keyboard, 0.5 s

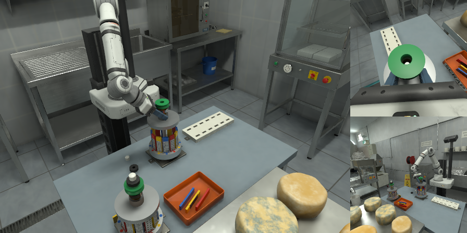R -72 556 884, 68 70 23, 31 0 -95, 43. Base. Camera 777, -2 54 84, 100 4 0

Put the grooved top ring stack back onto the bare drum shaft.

> f46 x10
